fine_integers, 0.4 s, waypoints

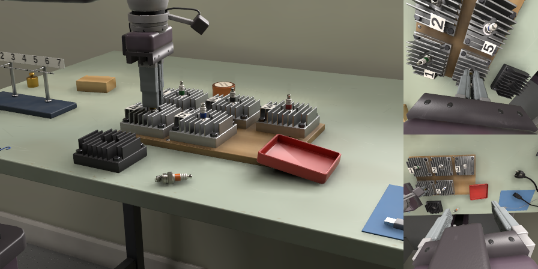R 394 -250 276, 0 0 -100, 0 -100 0, 94. L 427 -14 67, -1 0 -100, -100 -2 1, 9. Camera -509 -449 379, 88 32 -35, 34 -94 -3
39416,-24989,27587,-31401,-11,32,9400,42657,-1388,6740,22443,-21905,-120,936

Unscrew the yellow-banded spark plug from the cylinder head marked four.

39418,-25001,27572,-31411,-10,17,9400,42819,-1369,6948,29193,-11690,-86,39
